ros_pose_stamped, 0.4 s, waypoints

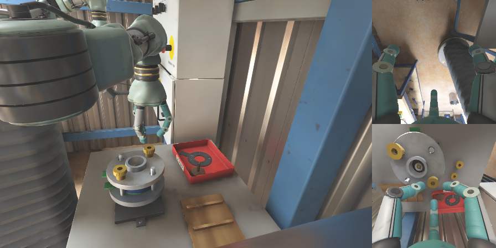R 417 -336 202, 0 0 -100, 75 66 0, 42, tips 0 -29 147, 25 14 146, -25 15 146. L 438 221 329, 0 0 -100, 21 -98 0, 142, tips 0 82 147, 71 -41 147, -71 -41 147. Base. Camera 235 -782 462, 51 74 -43, 84 -54 5
right_pose: {position: {x: 0.4167, y: -0.3364, z: 0.2020}, orientation: {x: 0.413, y: 0.911, z: 0.001, w: 0.000}}
right_gripper: {position: 0.0421}
right_thumb: {thumb_x: 0.0000, thumb_y: -0.0293, thumb_z: 0.1468}
right_index: {index_x: 0.0248, index_y: 0.0144, index_z: 0.1465}
right_middle: {middle_x: -0.0251, middle_y: 0.0148, middle_z: 0.1464}
left_pose: {position: {x: 0.4384, y: 0.2208, z: 0.3291}, orientation: {x: 0.994, y: 0.106, z: 0.000, w: 0.000}}
left_gripper: {position: 0.1421}
left_thumb: {thumb_x: 0.0000, thumb_y: 0.0820, thumb_z: 0.1466}
left_index: {index_x: 0.0711, index_y: -0.0410, index_z: 0.1465}
left_middle: {middle_x: -0.0711, middle_y: -0.0410, middle_z: 0.1465}
base: {forward: 0.0000, left: 0.0000, turn_left: 0.000}

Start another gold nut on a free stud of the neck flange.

right_pose: {position: {x: 0.4354, y: -0.3104, z: 0.1982}, orientation: {x: 0.025, y: 1.000, z: 0.001, w: -0.001}}
right_gripper: {position: 0.0422}
right_thumb: {thumb_x: 0.0000, thumb_y: -0.0291, thumb_z: 0.1468}
right_index: {index_x: 0.0250, index_y: 0.0139, index_z: 0.1465}
right_middle: {middle_x: -0.0248, middle_y: 0.0153, middle_z: 0.1468}
left_pose: {position: {x: 0.4384, y: 0.2208, z: 0.3291}, orientation: {x: 0.994, y: 0.106, z: 0.000, w: 0.001}}
base: {forward: -0.0001, left: 0.0000, turn_left: 0.000}
